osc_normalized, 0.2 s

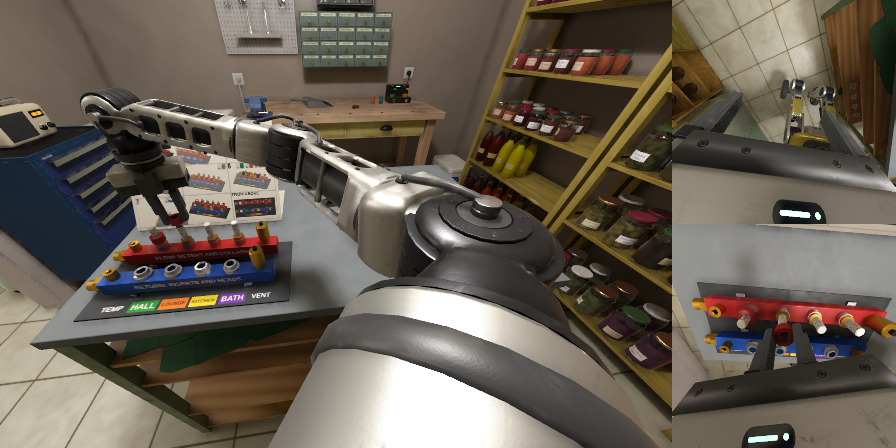R 575 -258 135, 0 0 -100, -62 -79 0, 25. L 306 265 318, 0 0 -100, 0 -100 0, 110. Base. Head -62 38. Camera 81 -75 425, 37 -69 -62, -88 -47 0

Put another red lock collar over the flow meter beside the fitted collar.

[0.013, 0.012, -0.013, 0.000, 0.000, 0.000, 0.67, 0.000, 0.000, 0.000, 0.000, 0.000, 0.000, -1.00, 0.000, 0.000, 0.000, 0.000, 0.000]
